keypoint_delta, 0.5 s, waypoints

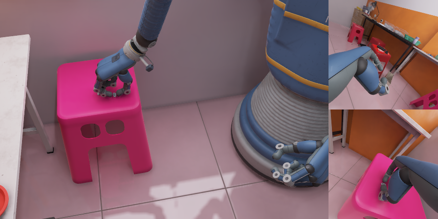R -224 1111 1035, -4 100 -1, -99 -4 -12, 3, tips 29 53 175, 33 94 177, 11 70 108, -19 67 95. L 356 1031 637, -85 48 21, 27 6 96, 19, tips 29 -44 176, 31 -106 178, 11 -71 119, -18 -65 107. Camera 1573, -1 76 65, 100 1 0

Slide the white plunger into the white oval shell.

R491470500505500503497500494t501500501i500502501m500500503r500498507 L500500500499500496501500504t500500500i499500500m500500500r500500501
